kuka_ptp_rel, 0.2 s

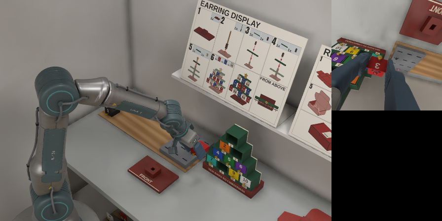R joints 25 5 119 22 33 -41, 514 -172 153, 46 1 -89, 0 100 1, 43. Torso joints 26. Base. Camera -416 -935 1277, 57 54 -62, 69 -72 0

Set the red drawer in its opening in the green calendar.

PTP_REL {A1 6.06, A2 1.48, A3 -2.83, A4 2.48, A5 3.28, A6 -7.11}
GRIP(40.2)
